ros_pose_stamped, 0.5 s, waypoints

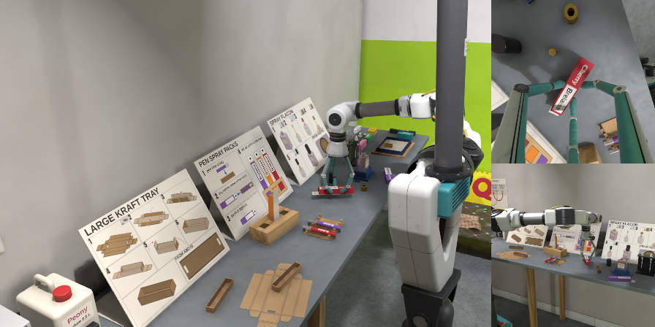R 530 -470 846, 0 0 -100, -63 78 0, 35, tips 0 -25 199, 19 12 199, -20 12 199. Base. Camera -246 899 1621, 62 -68 -39, -76 -65 -5
pose: {position: {x: 0.5299, y: -0.4696, z: 0.8464}, orientation: {x: -0.334, y: 0.943, z: 0.000, w: 0.001}}
gripper: {position: 0.0349}
thumb: {thumb_x: 0.0000, thumb_y: -0.0252, thumb_z: 0.1989}
index: {index_x: 0.0191, index_y: 0.0123, index_z: 0.1988}
middle: {middle_x: -0.0203, middle_y: 0.0122, middle_z: 0.1987}
base: {forward: 0.0000, left: 0.0000, turn_left: 0.000}

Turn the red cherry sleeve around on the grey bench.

pose: {position: {x: 0.5332, y: -0.4757, z: 0.8599}, orientation: {x: -0.700, y: 0.714, z: 0.002, w: 0.001}}
gripper: {position: 0.0204}
thumb: {thumb_x: 0.0000, thumb_y: -0.0212, thumb_z: 0.1989}
index: {index_x: 0.0181, index_y: 0.0083, index_z: 0.1988}
middle: {middle_x: -0.0191, middle_y: 0.0095, middle_z: 0.1980}
base: {forward: 0.0000, left: 0.0001, turn_left: 0.000}
